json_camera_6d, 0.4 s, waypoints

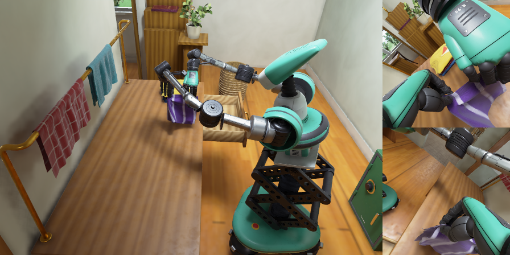R 14 -166 1475, -2 81 59, -11 59 -80, 0, tips 14 38 125, 21 50 126, 4 51 126, -13 48 122, -28 49 109. L -114 -179 1486, -2 81 59, -11 58 -81, 0, tips 16 -42 124, 24 -52 126, 3 -52 124, -12 -47 122, -27 -49 110. Base. Camera 1737, 2 -81 -59
{"right": {"position": [0.014, -0.166, 1.475], "rotation": [0.994, 0.083, -0.073, -0.108, 0.587, -0.802], "gripper": 0.000, "thumb": [0.014, 0.038, 0.125], "index": [0.021, 0.050, 0.126], "middle": [0.004, 0.051, 0.126], "ring": [-0.013, 0.048, 0.122], "little": [-0.028, 0.049, 0.109]}, "left": {"position": [-0.114, -0.179, 1.486], "rotation": [0.994, 0.079, -0.073, -0.105, 0.581, -0.807], "gripper": 0.000, "thumb": [0.016, -0.042, 0.124], "index": [0.024, -0.052, 0.126], "middle": [0.003, -0.052, 0.124], "ring": [-0.012, -0.047, 0.122], "little": [-0.027, -0.049, 0.110]}, "base": [0.000, 0.000, 0.000]}

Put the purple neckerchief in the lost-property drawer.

{"right": {"position": [0.014, -0.165, 1.475], "rotation": [0.994, 0.084, -0.073, -0.109, 0.588, -0.802], "gripper": 0.000, "thumb": [0.019, 0.069, 0.110], "index": [0.019, 0.033, 0.117], "middle": [0.005, 0.043, 0.121], "ring": [-0.013, 0.048, 0.122], "little": [-0.028, 0.049, 0.109]}, "left": {"position": [-0.115, -0.177, 1.486], "rotation": [0.994, 0.080, -0.072, -0.105, 0.581, -0.807], "gripper": 0.000, "thumb": [0.019, -0.072, 0.110], "index": [0.019, -0.034, 0.118], "middle": [0.004, -0.045, 0.121], "ring": [-0.012, -0.047, 0.122], "little": [-0.027, -0.049, 0.109]}, "base": [-0.011, -0.015, -0.003]}
